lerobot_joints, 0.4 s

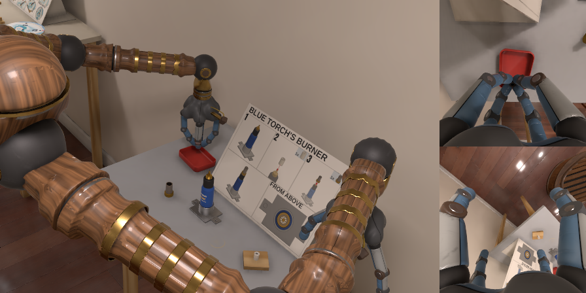R joints 74 75 -85 101 76 -98 -65, 635 -508 267, 0 0 -100, 0 100 0, 195, tips 0 -110 179, 109 0 179, 0 109 179, -109 0 179. L joints 32 63 -82 64 62 -85 79, 818 243 78, 0 0 -100, -67 -74 0, 9, tips 0 14 179, 15 1 179, 1 -15 179, -14 -1 179. Torso joints 489. Base. Camera -116 -928 1107, 54 62 -57, 78 -61 8
{"right_j1.pos": 73.8, "right_j2.pos": 75.2, "right_j3.pos": -84.6, "right_j4.pos": 100.7, "right_j5.pos": 76.2, "right_j6.pos": -97.8, "right_j7.pos": -64.7, "right_grip.pos": 100, "right_thumb_x.pos": 0.0, "right_thumb_y.pos": -109.6, "right_thumb_z.pos": 178.9, "right_index_x.pos": 109.4, "right_index_y.pos": 0.0, "right_index_z.pos": 179.0, "right_middle_x.pos": 0.0, "right_middle_y.pos": 109.4, "right_middle_z.pos": 179.0, "right_ring_x.pos": -109.4, "right_ring_y.pos": 0.0, "right_ring_z.pos": 179.0, "left_j1.pos": 32.5, "left_j2.pos": 63.1, "left_j3.pos": -81.9, "left_j4.pos": 63.9, "left_j5.pos": 62.1, "left_j6.pos": -84.8, "left_j7.pos": 78.9, "left_grip.pos": 5, "left_thumb_x.pos": 0.0, "left_thumb_y.pos": 14.1, "left_thumb_z.pos": 178.9, "left_index_x.pos": 14.7, "left_index_y.pos": 0.9, "left_index_z.pos": 179.0, "left_middle_x.pos": 0.9, "left_middle_y.pos": -14.5, "left_middle_z.pos": 179.4, "left_ring_x.pos": -13.9, "left_ring_y.pos": -0.9, "left_ring_z.pos": 178.7, "t1.pos": 488.9, "forward.pos": 0.0, "left.pos": 0.0, "turn_left.pos": 0.0}

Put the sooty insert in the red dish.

{"right_j1.pos": 73.8, "right_j2.pos": 75.2, "right_j3.pos": -84.6, "right_j4.pos": 100.7, "right_j5.pos": 76.2, "right_j6.pos": -97.8, "right_j7.pos": -64.7, "right_grip.pos": 100, "right_thumb_x.pos": 0.0, "right_thumb_y.pos": -109.6, "right_thumb_z.pos": 178.9, "right_index_x.pos": 109.4, "right_index_y.pos": 0.0, "right_index_z.pos": 179.0, "right_middle_x.pos": 0.0, "right_middle_y.pos": 109.4, "right_middle_z.pos": 179.0, "right_ring_x.pos": -109.4, "right_ring_y.pos": 0.0, "right_ring_z.pos": 179.0, "left_j1.pos": 32.4, "left_j2.pos": 62.5, "left_j3.pos": -82.6, "left_j4.pos": 64.0, "left_j5.pos": 61.8, "left_j6.pos": -84.1, "left_j7.pos": 75.7, "left_grip.pos": 0, "left_thumb_x.pos": -1.0, "left_thumb_y.pos": 5.5, "left_thumb_z.pos": 174.3, "left_index_x.pos": 1.7, "left_index_y.pos": 2.6, "left_index_z.pos": 170.9, "left_middle_x.pos": 2.2, "left_middle_y.pos": 0.7, "left_middle_z.pos": 171.2, "left_ring_x.pos": -0.1, "left_ring_y.pos": -3.9, "left_ring_z.pos": 170.8, "t1.pos": 488.9, "forward.pos": 0.0, "left.pos": -0.1, "turn_left.pos": 0.0}
